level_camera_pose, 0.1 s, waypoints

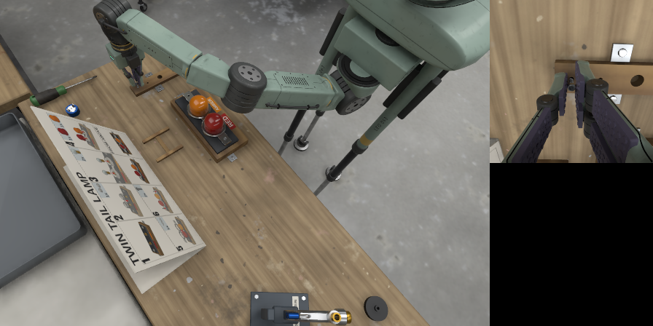R -253 809 644, 0 100 0, 77 0 64, 8. Camera 1714, 10 90 42, 99 -11 0
R437702411500600500577500564008

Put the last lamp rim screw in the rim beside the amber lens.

R437696411500600500577500564000
